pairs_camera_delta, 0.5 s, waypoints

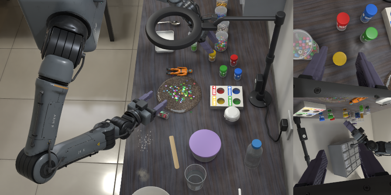R 40 8 1614, 64 -48 60, -76 -49 42, 60. L 292 -231 1866, 58 65 50, -42 76 -50, 55. Base. Camera 1498, -8 -58 -81

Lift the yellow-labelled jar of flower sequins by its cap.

L: position x=+2 y=+23 z=+36 rotation rx=+0.0 ry=+0.1 rz=-0.1 | base forward=+0 left=+0 turn_left=+0.0
